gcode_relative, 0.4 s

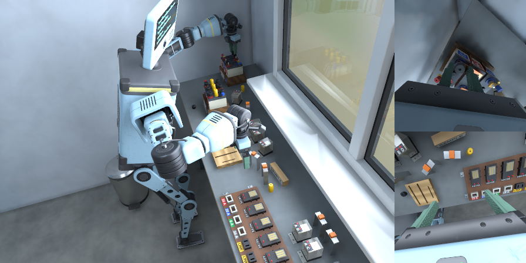R 333 -436 205, 0 1 -100, 0 -100 -1, 110. L 605 511 165, 0 1 -100, 33 -95 0, 31. Base. Camera 96 -1275 1113, 7 76 -65, 96 -22 -15

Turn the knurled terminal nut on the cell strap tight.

T2 G91 G1 X0.1 Y-0.4 Z0.1 A0.0 B0.0 C47.6 S30.7
